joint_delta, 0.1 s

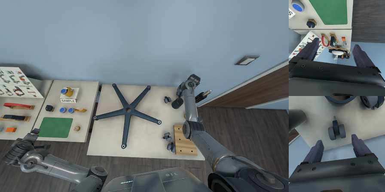R joints 22 4 14 68 33 -86 -30, 529 -410 106, 5 -2 -100, 31 95 0, 78. L joints -4 -1 61 114 -7 -67 7, 285 691 267, 35 61 -71, -87 50 0, 94. Torso joints 548. Base. Head -8 69. Camera 215 -8 915, 36 -5 -93, -14 -99 0

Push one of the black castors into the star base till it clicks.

R576517508333463521514500 L499501497500503500500500 B500500500 E500499
